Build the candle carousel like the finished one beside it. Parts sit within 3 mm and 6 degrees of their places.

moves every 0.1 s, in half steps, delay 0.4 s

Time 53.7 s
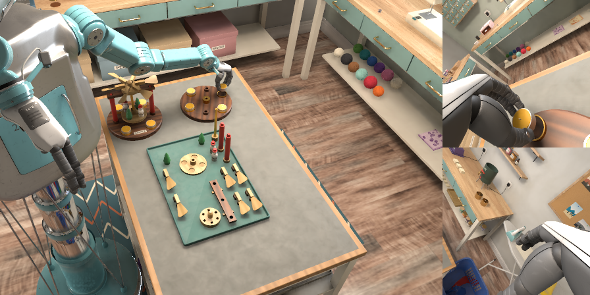C547 R435651374500600500570500429096t515488623i521606624m504606625e364635353 L517787606500600500436500423031t516477625i524430625m507430625e442717552

L500506500
hold
hold
hold
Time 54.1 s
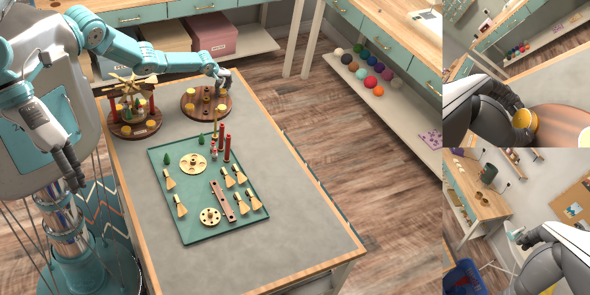C547 R435651374500600500570500429096t515488623i521606624m504606625e364635353 L517794607500600500436500423031t516477625i524430625m507430625e446716551

Lt500496499i500502500m500502500
Lt500499500i500499500m500500501
Lt500501500m500499500
Lt500502500i500498500m500498500
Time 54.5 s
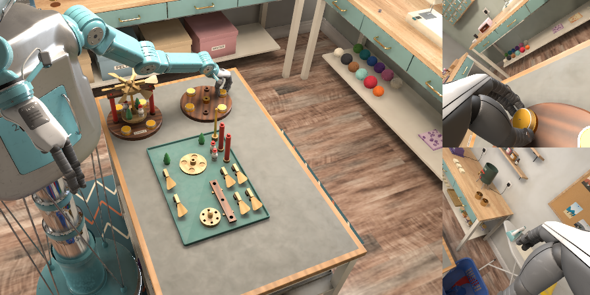C547 R435651374500600500570500429096t515488623i521606624m504606625e364635353 L517794606500600500436500423031t516477625i524430625m507431625e446716551

Lt500502500i500498500m500498499
Lt500503500i500497500m500497500
Lt500505500i500495500m500495500
hold
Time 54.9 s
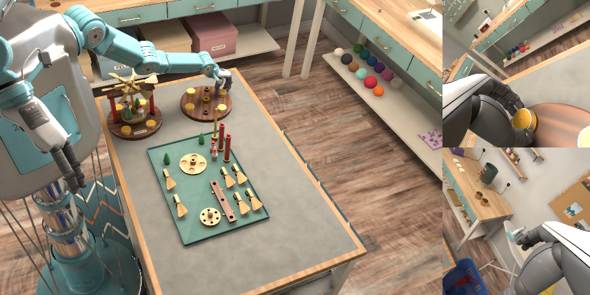C547 R435651374500600500570500429096t515488623i521606624m504606625e364635353 L517794606500600500436500423035t516479625i524429625m507429625e446716551

Lt499503500
hold
Lm500499500
hold
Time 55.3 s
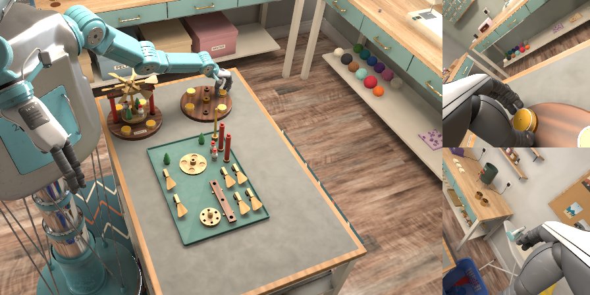C547 R435651374500600500570500429096t515488623i521606624m504606625e364635353 L517794606500600500436500423045t516483625i524423625m507424625e446716551

L500488500
L500466500
L498436494
L496408488
L492394474
L490394460
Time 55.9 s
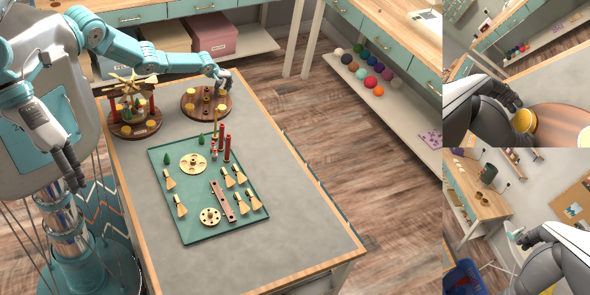C547 R435651374500600500570500429096t515488623i521606624m504606625e364635353 L517791606500600500436500423046t515484625i524423625m507423625e443717552

L485406444t500494500i500505500m500505500
L481420430500502502500
L477436414500504502500t500494500i500505500e462516492
L473452402498506500500t500498499i499501500m500501500
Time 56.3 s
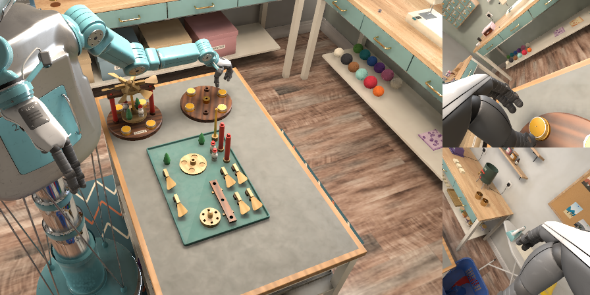C547 R435651374500600500570500429096t515488623i521606624m504606625e364635353 L515771602500600500436501423046t515484625i524423625m507423625e432720554

L471468394498508500500t500494499i499503500m500502500
L471480388498508500500t500499500i500501500m499500500
L471488386498506502500t500496500i500503500m500502500
L471492386498506502500t500501500i501500500
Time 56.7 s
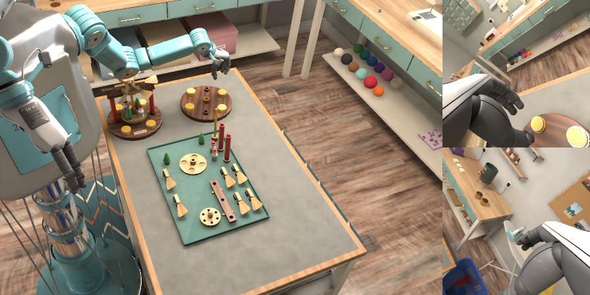C547 R435651374500600500570500429096t515488623i521606624m504606625e364635353 L510757585500600501434501425035t515478625i524428625m507427625e424724552

L471492386500508502500
L469492386500508500500i500499500e480516464
L469492386498506500500e484516464
L469494386498506500500e490514466
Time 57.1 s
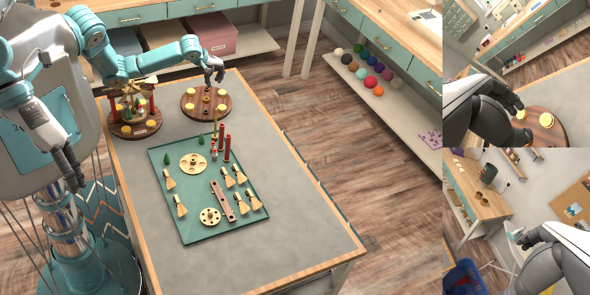C547 R435651374500600500570500429096t515488623i521606624m504606625e364635353 L504753562500600500431500428030t515475624i524430625m506429625e418729544

L471502388498508502500e496506484
L471512392498508502500e496502492
L473530400500506500500e498500500
L475548410500504500500e494502494
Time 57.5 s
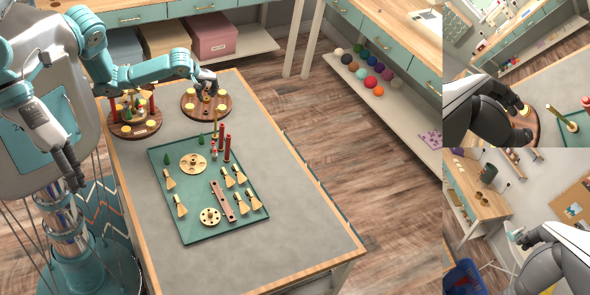C547 R435651374500600500570500429096t515488623i521606624m504606625e364635353 L498751541501600500428501431032t515476624i524430626m507430625e414733537

L479570424e494500500
L483588440e488500494
L488596460498502500500e488500498
L492592476e494498502
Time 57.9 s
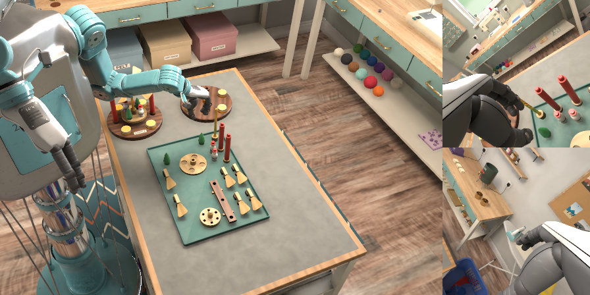C547 R435651374500600500570500429096t515488623i521606624m504606625e364635353 L492755519501600501425501434032t515476624i524430626m507430625e413733535

L496576488e502498508
L500554494e502498504
L500532498
L500512500
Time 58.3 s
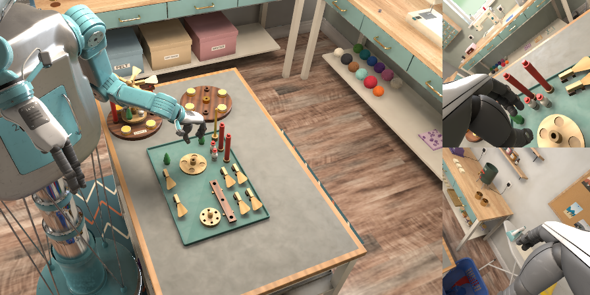C547 R435651374500600500570500429096t515488623i521606624m504606625e364635353 L489773508500600501424500435032t515476624i524430626m507430625e411733535

hold
L500500500
hold
L502502500
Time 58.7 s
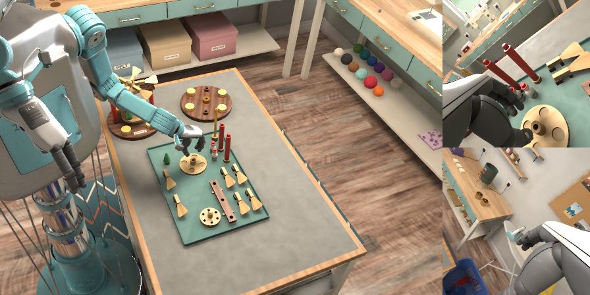C547 R435650374500600500570500429096t515488623i521606624m504606625e364635353 L489784507500600500424500435032t515476624i524430626m507430625e411733536

L502516500
L500534500
L498548500
L500550500t500498500i500503500m500502500
L500540500t500499500i500501500m500501500
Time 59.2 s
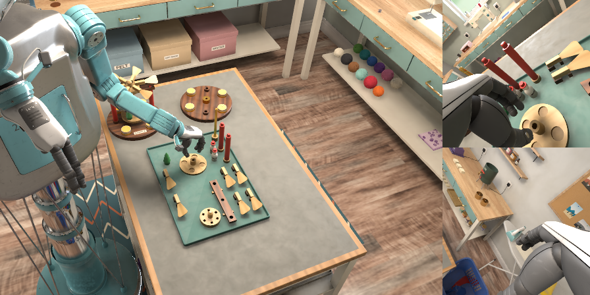C547 R435651374500600500570500429096t515488623i521606624m504606625e364635353 L489785507500600500424500435032t515476624i524430626m507430625e411733535

L500528500t500495499i500503499m500502499
L500514500t500497500i500503500m500503500
Lt500498500i500502500m500501500
Lt500496500i500503500m500502500
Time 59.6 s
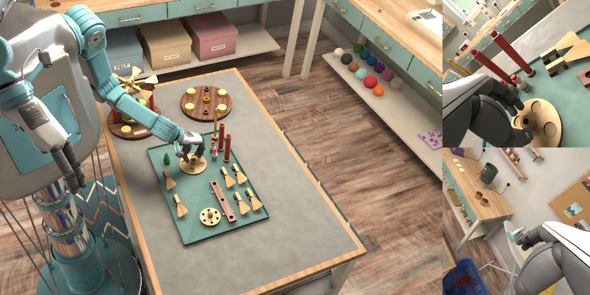C547 R435651374500600500570500429096t515488623i521606624m504606625e364635353 L489794507500600500424500435030t515476624i524431626m507430625e411734533

Lt500502500i500499500m500499500
Lt500498500i500502500m500501500
Lt500498500i500504500m500504500
hold
